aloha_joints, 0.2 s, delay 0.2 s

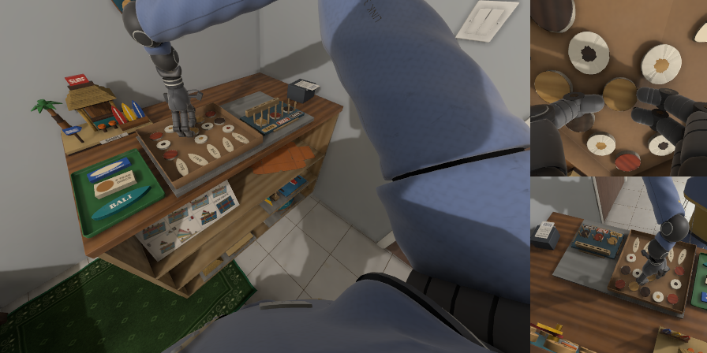R joints 118 2 -118 81 -68 31 0, 825 135 34, 0 1 -100, -98 20 0, 39, tips 0 -31 159, 15 33 160, -15 28 159. Torso joints 461. Base. Camera 134 -20 455, 65 -15 -74, -23 -97 0
[2.060, 0.031, -2.052, 1.406, -1.184, 0.547, -0.006, 0.26, 0.000, -0.031, 0.159, 0.015, 0.033, 0.160, -0.015, 0.028, 0.159, 0.461, 0.000, 0.000, 0.000]

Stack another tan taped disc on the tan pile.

[2.122, 0.060, -2.036, 1.408, -1.229, 0.602, -0.054, 0.16, 0.000, -0.026, 0.157, 0.015, 0.025, 0.158, -0.015, 0.026, 0.159, 0.461, 0.000, 0.000, 0.000]
